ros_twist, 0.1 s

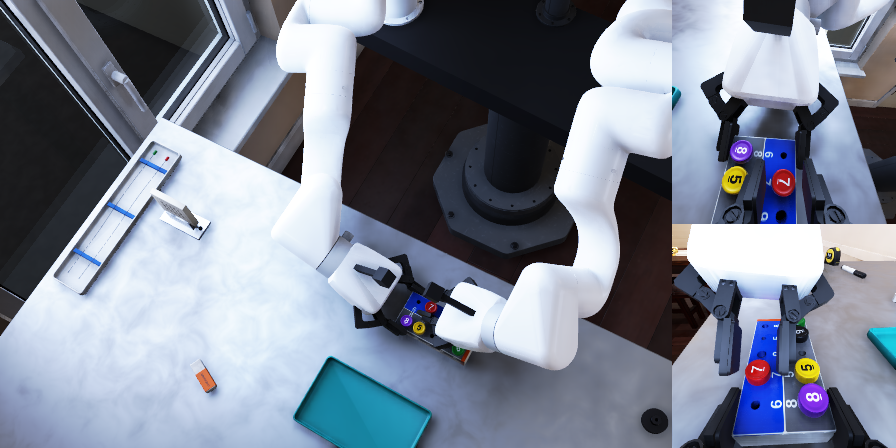R 709 143 26, -4 92 -39, 100 4 0, 70. L 685 188 59, 2 -77 -64, -99 -11 10, 33. Camera 999 417 1307, -25 -34 -91, -58 80 -14

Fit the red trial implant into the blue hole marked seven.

right_twist: {linear: {x: 0.000, y: 0.000, z: -0.001}, angular: {x: 0.08, y: 0.00, z: 0.00}}
right_gripper: {position: 0.089}
left_twist: {linear: {x: -0.001, y: 0.010, z: 0.029}, angular: {x: 0.00, y: 0.00, z: 0.00}}
left_gripper: {position: 0.033}
